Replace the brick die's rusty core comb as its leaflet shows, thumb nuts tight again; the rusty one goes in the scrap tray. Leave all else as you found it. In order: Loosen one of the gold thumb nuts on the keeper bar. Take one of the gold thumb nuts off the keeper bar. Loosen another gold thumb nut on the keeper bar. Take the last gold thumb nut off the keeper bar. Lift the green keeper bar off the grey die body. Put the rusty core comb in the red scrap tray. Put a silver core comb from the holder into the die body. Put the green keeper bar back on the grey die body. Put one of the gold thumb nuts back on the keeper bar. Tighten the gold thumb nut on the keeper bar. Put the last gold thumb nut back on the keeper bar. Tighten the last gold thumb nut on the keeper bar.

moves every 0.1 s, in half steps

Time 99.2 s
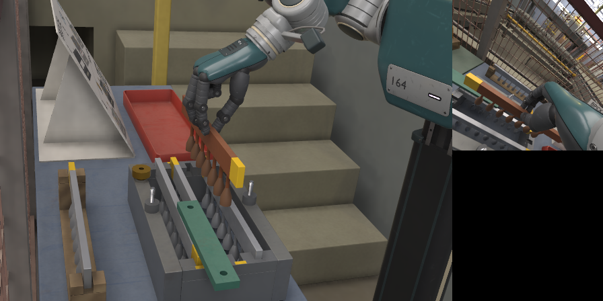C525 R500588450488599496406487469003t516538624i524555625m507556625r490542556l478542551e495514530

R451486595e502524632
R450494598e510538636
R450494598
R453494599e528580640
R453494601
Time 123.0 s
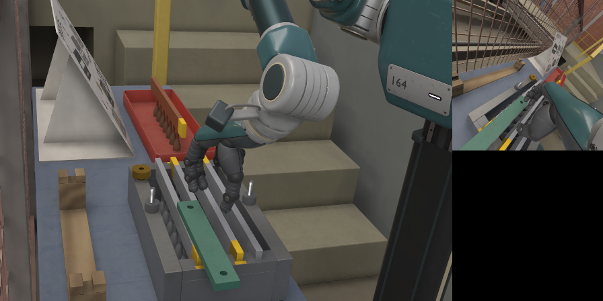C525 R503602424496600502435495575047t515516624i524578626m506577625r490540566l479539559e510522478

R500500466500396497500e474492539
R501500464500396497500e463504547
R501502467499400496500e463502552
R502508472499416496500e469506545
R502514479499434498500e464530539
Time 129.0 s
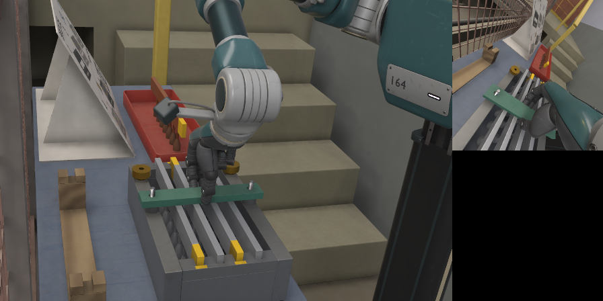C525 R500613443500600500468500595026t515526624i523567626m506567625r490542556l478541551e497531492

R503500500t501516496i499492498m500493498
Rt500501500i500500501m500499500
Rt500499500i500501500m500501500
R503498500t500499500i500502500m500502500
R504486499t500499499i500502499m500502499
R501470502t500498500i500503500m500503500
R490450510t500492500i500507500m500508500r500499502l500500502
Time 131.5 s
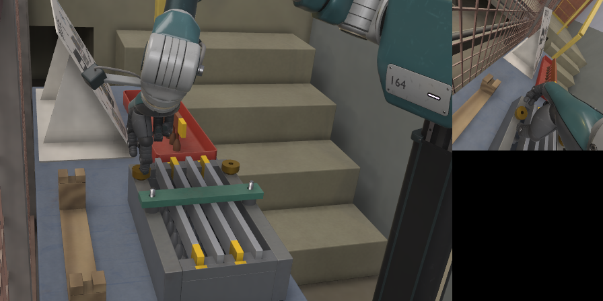C525 R473610461500600500469500595043t515517624i524575626m507576625r490540566l479539560e491529511

R505520506t500505500m500495500
R502524503t500505500i500494500m500495500
R503522500t500505500i500494500m500495500
R502514499t500504500i500494500m500495500
Rt500505500i500494500m500495500
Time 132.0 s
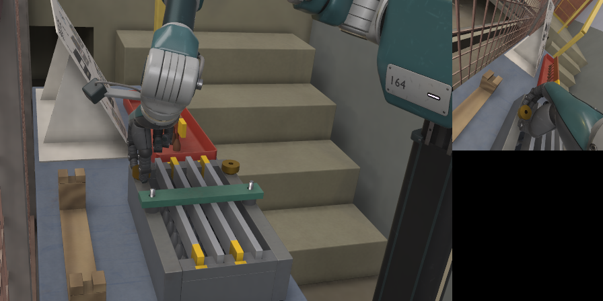C525 R473615461500600500469500595029t515524625i524568626m507568625r490540566l479539560e490532510

Rt500505500i500499500m500495500
Rt500502499i500498499m500499499
R504500499t501509497i499495498m499497498r500500499l500500499
Rt501517495i499491497m499493497r500500497l500500497
R503496500t501516496i499492498l501500497
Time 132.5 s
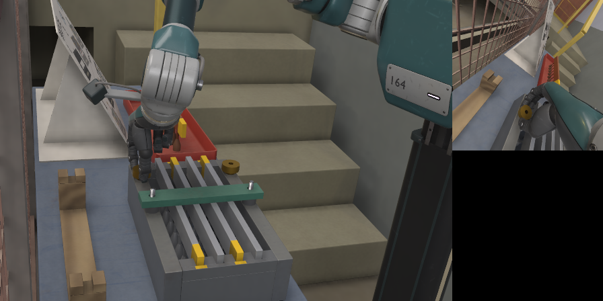C525 R473615461500600500469500595025t515526624i524565625m506566625r490540564l479539558e490532510

R503484500i499492498r500500497
R504468499500498500500r500500497l501501497
R505444494500486500500t501515496i498491498e508466507
R507428490500468500500t501516496r500500497e511454512
R509446479501438502500t501518495i498490497m500492497r500500497l500500498e511460515
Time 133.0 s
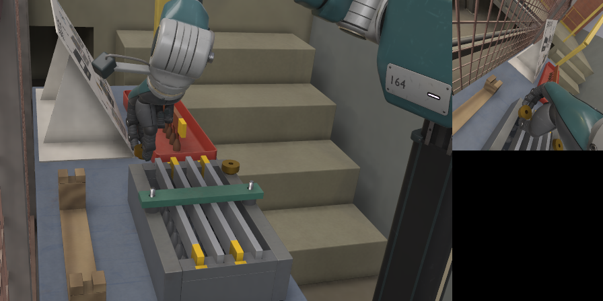C525 R474603459500600500453500588024t515527624i523565625m506566625r491540560l480540554e492525512

R512478469501412502500t502520494i499489497m500491497l500500498e507472520
R514496462501398502500r499501498l500500498
R514498462500394500500r499501498l500501498
R514500462500394500500
R514500462498394501500e496496555
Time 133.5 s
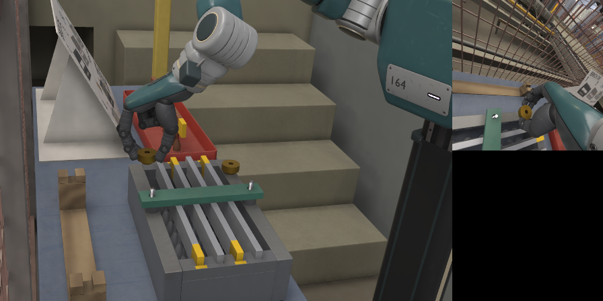C525 R477602450500600501401500513024t515527624i524565625m506566625r490541557l479541552e492521521

R514500462498394501500m500491496r500502499l500501499e495500561
R516498464498394501500e493510562
R516500464498396501500e490524561
R514500465498400501500e487542557
R509500469498412501500
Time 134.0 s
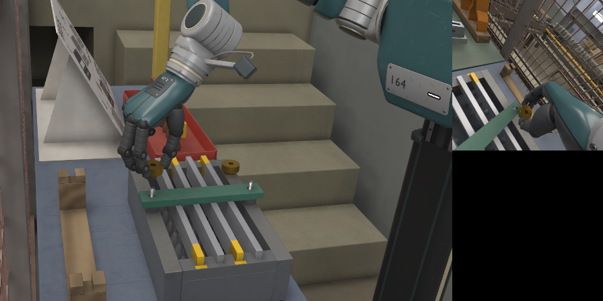C525 R481603440499600501432500427024t515527624i524565625m506566625r490542556l478541551e490525535

R508500474497430500500
R506504481497454500500
R505508489497474500500
hold
hold
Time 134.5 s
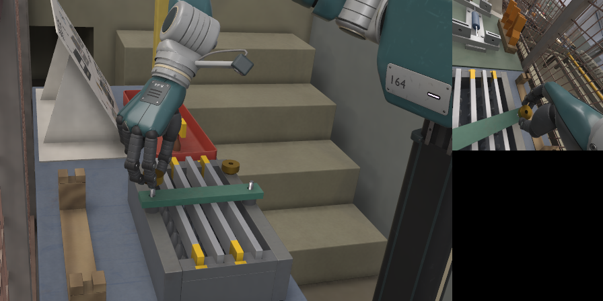C525 R481604437499600500457499410024t515527624i524565625m506566625r490542556l478541551e489528538

R503500500500500500500
hold
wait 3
R504500499
R506504498
R504508499
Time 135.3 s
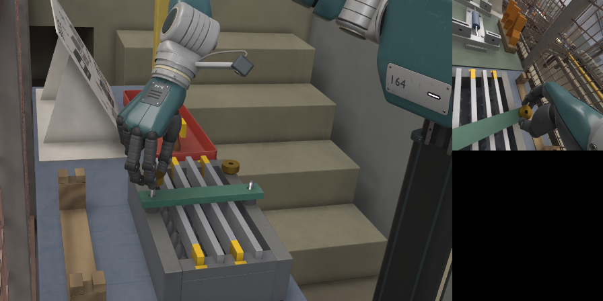C525 R481605437499600500457499410024t515527624i524565625m506566625r490542556l478541551e489528537

R503508498
R502508499
R503508500
R503510500
R503508500500502500500
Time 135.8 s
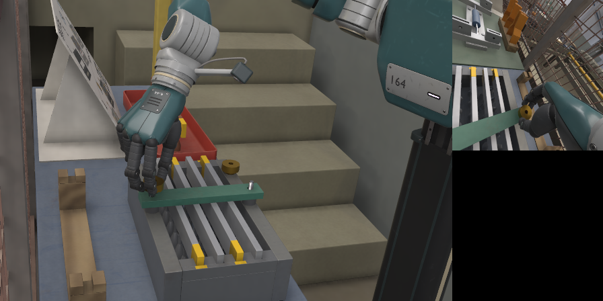C525 R482608437500600500457500410024t515527624i524565625m506566625r490542556l478541551e489530537

R503502500500514500500
R503500500500534500500
R503500500502566499500i497489496m500491497e494518472
R503500500502594499500
R503500500500610500500
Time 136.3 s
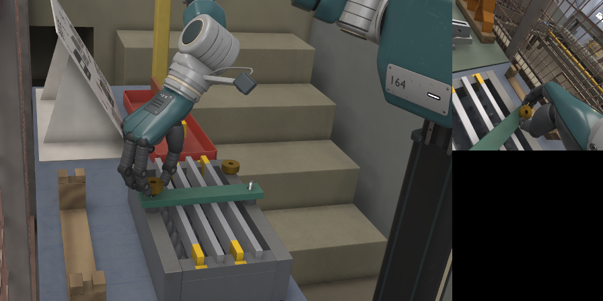C525 R481608437500600500422500438024t515527624i524565625m506566625r490542556l478541551e488532531

R504500502500616500500
R506500501500618500500
R506500501502620499500e521500390
R506500501502620499500
R506500501502620499500e526518410
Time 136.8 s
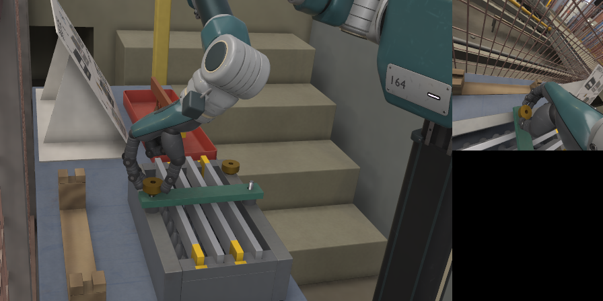C525 R481608437500600499405500530024t515527624i523566625m506566625r490542556l478541551e492533504

R506500501502618499500e532508415
R507500500502618499500e533506426
R506500498499618498500
R504500499499618498500
R504500499499620498500
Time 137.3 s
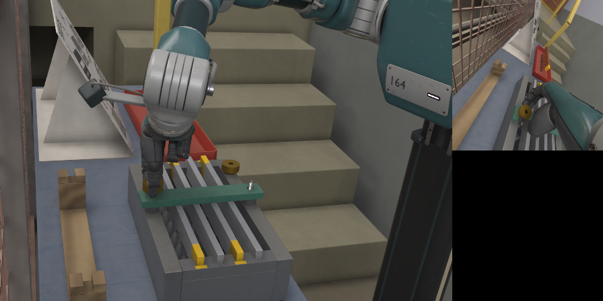C525 R481608437499600500484500599024t516527624i523566625m506566625r490542556l478541551e498538488

R504500499499620498500
R504500499499618498500
R503500500499618498500t499519494m500492497
R503500500497618500500e473512552
R501500502497618500500
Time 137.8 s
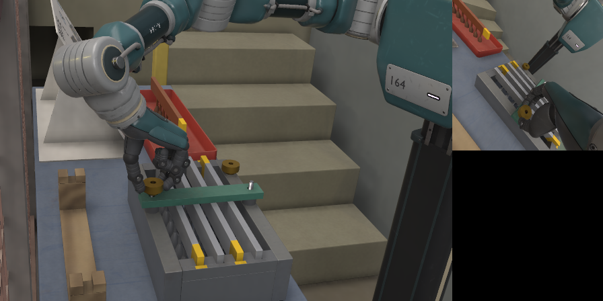C525 R481608437499600500587500550024t516527624i523565625m507566625r490542556l478541551e494546493

R500500500497620500500
R500498500499620498500
R499498498500620500500
R499498498500618500500
R500498500498616501500
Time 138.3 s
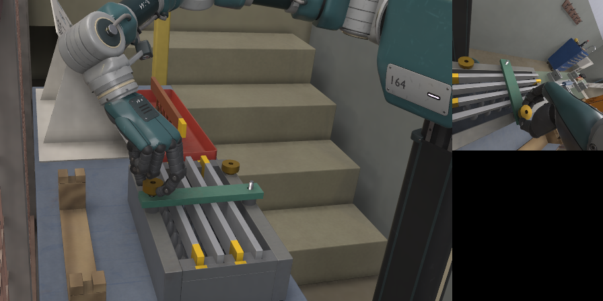C525 R481608437500600501589501454024t514527624i523565625m507566625r490542556l478541551e487543521

R502498499497612502500
R502498499496582501500
R502498499497536500500
R502498499
Rt503520495i499489497m499491497
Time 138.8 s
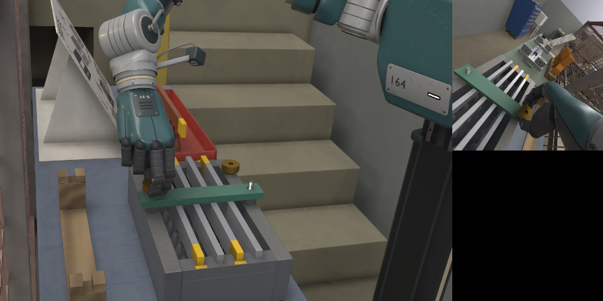C525 R481608437500600500540500408024t514527624i523565625m507566625r490542556l478541551e487537534

Rt503519495
Rt501509498i499495499m500496499
Rt499500500i499500500m501500500
R501498502501494502500t499499500i499501500m501501500
R503500500501484502500t500499500i500502500m500502500
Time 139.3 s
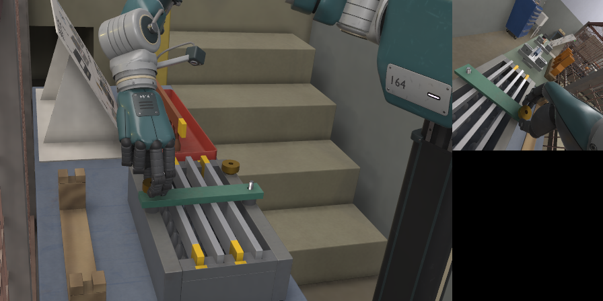C525 R481608437500600500541500409027t514525624i524567625m507567625r490542556l478541551e487537534

R504500502501456502500t500498500i500502500m500502500
R502500503501418502500t500497500i500503500m500503500
R502500503500392500500m500503499
R502500503500382500500i499502499m500502499
R504500502500380500500i500501499
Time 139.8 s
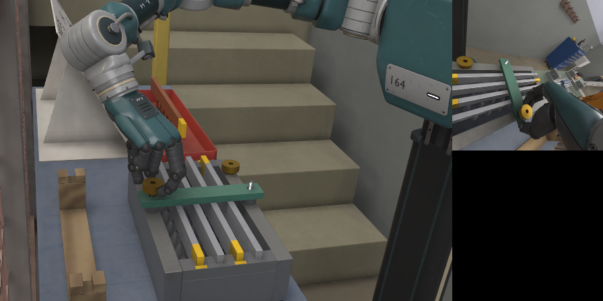C525 R481608438499600499592500462034t514522624i523570625m507572625r490542556l478541551e487545518

R503500500503380500500
R503500498504380502500r500500503l500500503
R503498498502378503500i500501501m500500501r500499504l500499503
R503498498502378503500t501500500r500500505l501498506e540488416
R502498499502380503500r500500504l500499503
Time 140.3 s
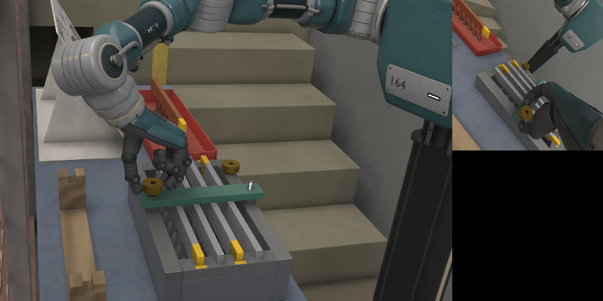C525 R481608437500600499575501566035t514522624i523572625m507572625r490542560l478540554e495546491

R502496499502380503500r500500504
R502498499502380503500r500500502l500500502
R502498496501378504500r500500502
R502498496501378504500
R503498498501380502500r500499501l500500502e492454533
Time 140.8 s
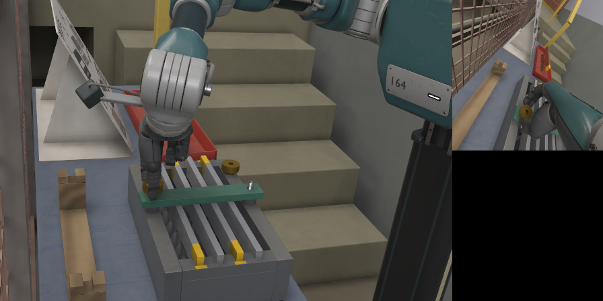C525 R480608436500600500473500596035t515522624i523572626m507572626r490542564l478540558e497537490

R506498498501382502500r500499501
R506498498501382502500
R504498499501380502500r500499501l501499501
R504498499500380500500
R506498501500380500500e481482596
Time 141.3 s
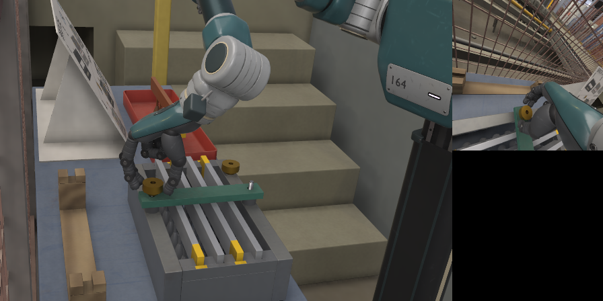C525 R481608436500600500402500518035t515522624i523572626m507572626r490540566l479539560e492528507

R506498501498382501500
R506498501498382501500
R504500502500390500500
R501498502500406500500e496506572
R498498501499416498500e504488546
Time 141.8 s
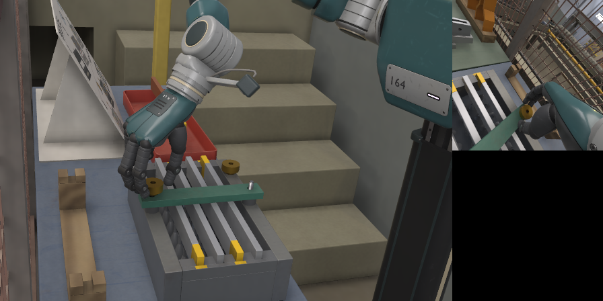C525 R482608437499600501434501425035t515522624i523572626m507572626r490540566l479539560e489528532

R497498500497438500500
R497498500497472500500
R500500500499494498500
hold
hold
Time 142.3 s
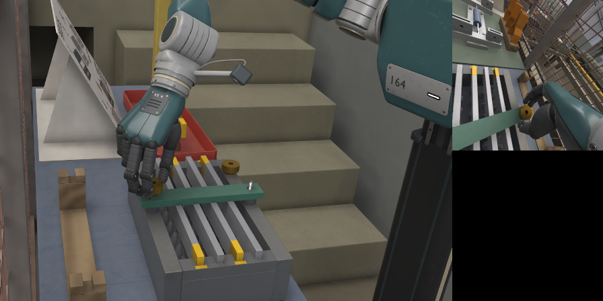C525 R482608437500600500458500409035t515522624i523572626m507572626r490540566l479539560e490527535

Rt500505500i500494500m500494500
Re496512505
Ri500494500m500494500
R503498500500502500500t500499500i500494500m500499500e496516508
Rt500501499i500498499m499498499e496514505
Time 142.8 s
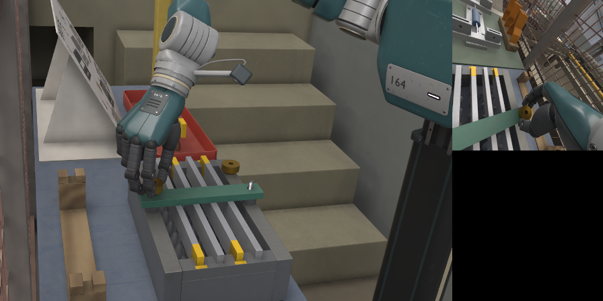C525 R481608437500600500457500410028t515524625i524566626m507568626r490540566l479539560e489529536

R503500500500502500500t501510498i500496499m499495498r500500499l500501499
R503500500500508500500t502518495i499492497m499491496r500500497l500500497
R501498502500518500500t502519495i499490497m500490496l501500497
R503498500500552500500r500500497l501500497e491536487
R503498500500586500500i498490497m500490497r500500497l501501497e488544467
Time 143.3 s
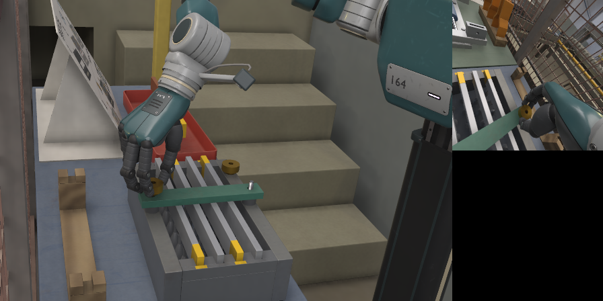C525 R481608437500600500434500425024t515527624i525565625m506566625r490540562l479539556e488532535

R502498503500606500500t502518495i498489497
R504498502501616502500t502520494m499489496r500500497l500500498
R506498501500620500500r500500497l500500498
R506498501500622500500l500500498e519496390
R504498502502622499500r500501498l500501498
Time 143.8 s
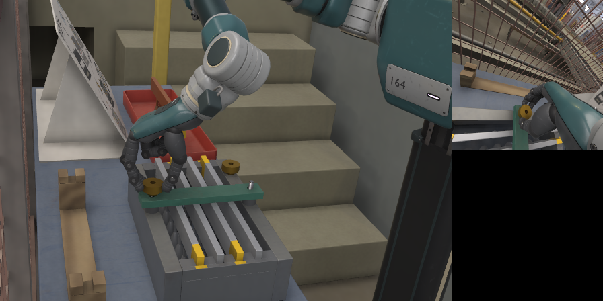C525 R481608437500600499403500523023t515527624i525565626m506566625r491540558l479540553e489535512

R506498501502620499500e528504400
R506500501502620499500e536490407
R504498499502620499500i497488496r499501499l500501499e536498417
R504498499502620499500
R504500499499620498500
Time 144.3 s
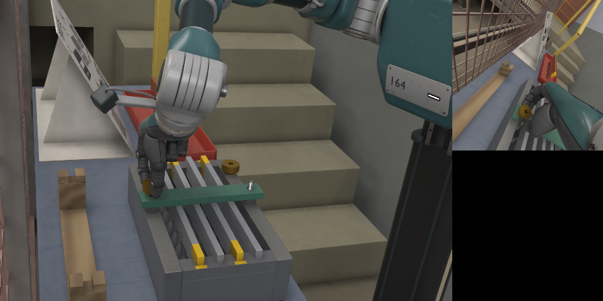C525 R481608437499600500478500598023t516527624i524565625m506565625r490542557l478541552e497536491

R504500499499620498500t500520494m500491497r500501499
R506500501499620498500
R504500502500620500500
R503500500500620500500
R503500500497620500500
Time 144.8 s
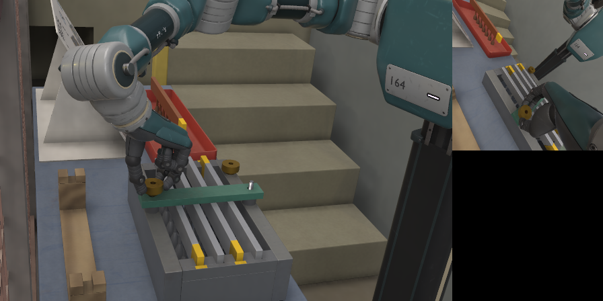C525 R481608437499600501571500571023t515527624i524565625m506565625r490542556l478541551e496546489

R503500500497620500500e468506571
R500498500497620500500
R500498500499620498500
R499498498499622498500
R499498498498622501500
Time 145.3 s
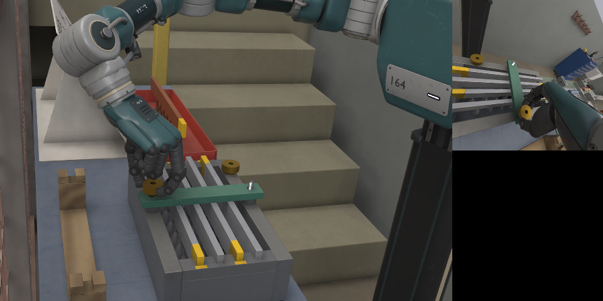C525 R481608437500600501590500457023t514527624i524565625m506566625r490542556l478541551e487546514

R500498500498618501500
R500498500498612501500
R502498499497586500500
R503498500496542501500
hold
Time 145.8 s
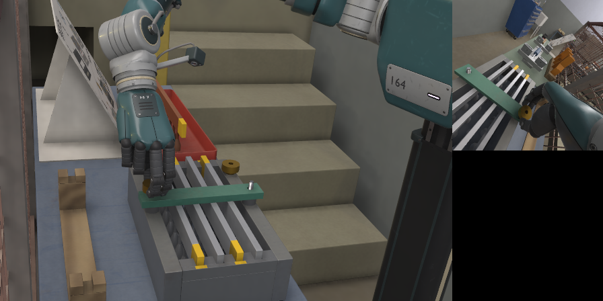C525 R481608437500600500540500408023t513527624i524565625m506566625r490542556l478541551e487539535

R502498499
hold
Rt501510497i499494498m500495498
Rt500501500i500499500m500499500
R500498500501494502500t500499500i500501500m500501500
R501498502501486502500t500499500i500502500m500502500
R502500503501460502500t500498500i500502500m500502500
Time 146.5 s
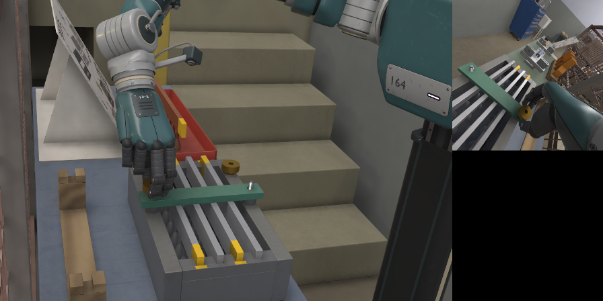C525 R481608437500600500547500412028t514525624i524568625m505568626r490542556l478541551e487539534

R502500503501422502500t500497500i500502500m500503500
R504500502501394502500t500497500i499504500m500505500r500500503l500499502
R504500502500382500500t501498500i499504499m501504499r500499504l500498505
R504500502502380499500r500497505
R503500500503380500500t501499500i500501500m501500500r500499506
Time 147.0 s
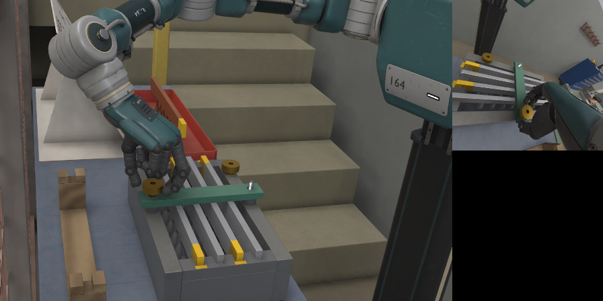C525 R481609438500600499600500492036t514522624i523573625m506573625r490540561l478539556e488547512

R502498499502378503500l501500502
R503498498502378503500r500501503
R504498499502380503500r500500502l500500502
R502498499502380503500l500500502e532480439
R502498496502380503500e528460457
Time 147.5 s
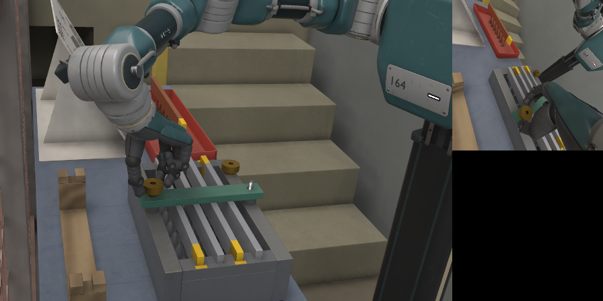C525 R480608437500600499551501586036t515521624i523572625m507573626r490540565l478539559e496546490

R502498496502380503500r500500501
R502498496501378504500
R502498499500380503500e499452518
R503498498501380502500
R506498498501380502500
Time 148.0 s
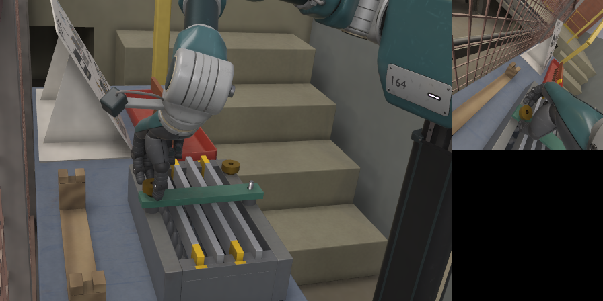C525 R481608436500600500445500583036t515521624i523572625m507573626r490540566l478539559e497533492

R506498498501380502500
R504496499501382502500e477478574
R504498499501382502500
R506498501498380501500
R506498501498380501500
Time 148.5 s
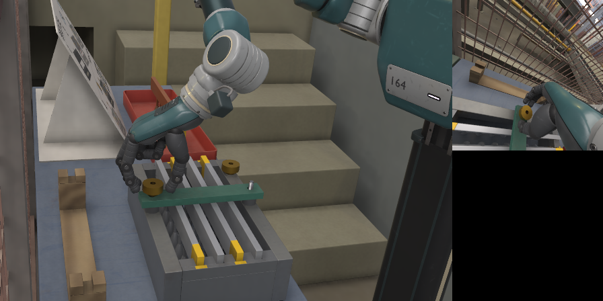C525 R481608436500600500401500487036t515521624i523572625m507573626r490540566l478539559e491527512

R506500501500382500500e484504603
R503500500500388500500
R501498502498404501500
R500500503498416501500e500504557
R498498501499436498500
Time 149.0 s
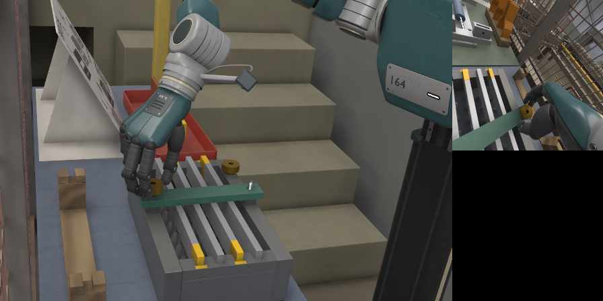C525 R482608437499600501451500413036t515521624i523572625m507573626r490540566l478539559e489528534

R497498500499468498500
R499498498
hold
hold
Rt500504500i500495500m500494500
Re496514505
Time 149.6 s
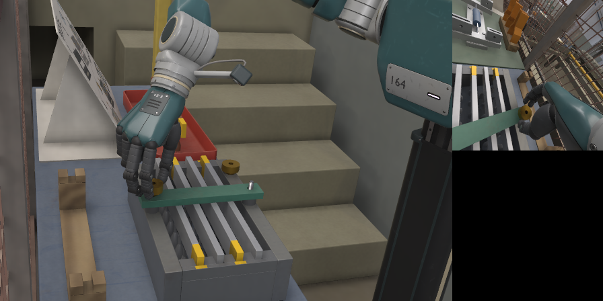C525 R481608437500600500458500409035t515522624i523572625m507572626r490540566l478539559e489528536

Rt500504500i500495500m500494500
R503500500500502500500t500504500i500495500m500494500e496518508
Rt500499500i500495500m500499499
R503500500500502500500i500497500
R503500500500506500500t501508499i500497499m499495498r500500499
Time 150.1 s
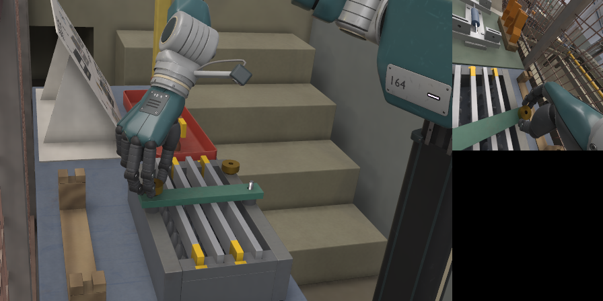C525 R481608437500600500456500410028t515524624i524566626m507567625r490540566l478539559e489531537

R503500500500518500500t501516496i499494498m499491497r500500497l501500498
R504502502500552500500t501512497m499492498e490538490
R502500503500586500500t501513497i499493498m500491497r500500497l501500497e488546467
R502500503500608500500t502514496i499492497m500490496r500500497
R503500500500616500500t501516496i498490497m500489496l500500498
